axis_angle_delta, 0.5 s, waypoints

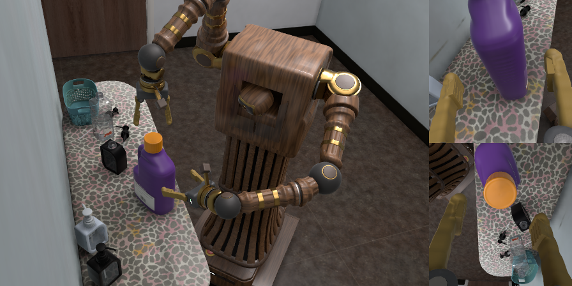R 436 -232 1059, 0 0 -100, 56 -83 0, 80. L 482 -108 891, -33 -88 -34, -94 35 0, 100. Camera 1284 305 1858, -70 -27 -66, -43 90 8

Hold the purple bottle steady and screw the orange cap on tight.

right position: 0.0 0.0 0.4; rotation: 0.21 0.98 -0.08 0.2
left position: 0.1 0.4 0.2; rotation: 0.23 -0.09 -0.97 0.2
